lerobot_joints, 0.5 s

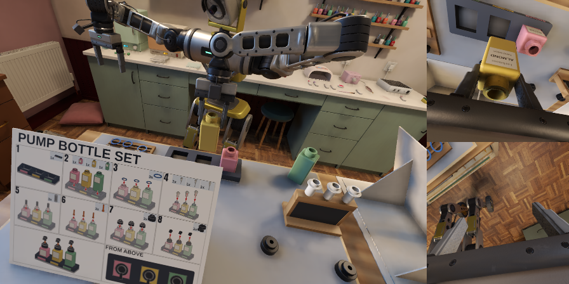R joints 5 100 15 124 -70 101 -143, 299 -361 249, 0 0 -100, 0 -100 0, 110. L joints 127 40 -113 124 -81 79 98, 387 145 221, 25 8 -96, -33 94 0, 55. Torso joints 385. Base. Camera 837 343 533, -73 -30 -62, -45 88 11
{"right_j1.pos": 5.2, "right_j2.pos": 99.6, "right_j3.pos": 15.5, "right_j4.pos": 124.2, "right_j5.pos": -70.1, "right_j6.pos": 101.3, "right_j7.pos": -142.9, "right_grip.pos": 100, "left_j1.pos": 126.8, "left_j2.pos": 39.6, "left_j3.pos": -112.5, "left_j4.pos": 123.8, "left_j5.pos": -80.9, "left_j6.pos": 79.0, "left_j7.pos": 98.4, "left_grip.pos": 50, "t1.pos": 384.8, "forward.pos": 0.0, "left.pos": 0.0, "turn_left.pos": 0.0}

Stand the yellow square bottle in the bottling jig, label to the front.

{"right_j1.pos": 5.3, "right_j2.pos": 99.5, "right_j3.pos": 15.5, "right_j4.pos": 124.2, "right_j5.pos": -70.1, "right_j6.pos": 101.3, "right_j7.pos": -142.9, "right_grip.pos": 100, "left_j1.pos": 118.2, "left_j2.pos": 34.8, "left_j3.pos": -117.3, "left_j4.pos": 127.1, "left_j5.pos": -92.7, "left_j6.pos": 72.4, "left_j7.pos": 108.2, "left_grip.pos": 48, "t1.pos": 384.7, "forward.pos": 0.0, "left.pos": 0.0, "turn_left.pos": 0.0}
